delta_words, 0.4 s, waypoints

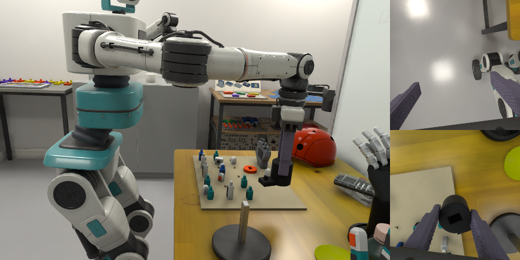R 247 295 678, 1 100 0, -22 1 -98, 53. L -119 157 1349, 0 100 0, 5 0 -100, 128. Base. Camera 432, 1 29 96, 100 -5 0

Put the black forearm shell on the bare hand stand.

R left 85 up 46 near 109 cw 9 tipleft 1 close 10 L right 0 B500500500
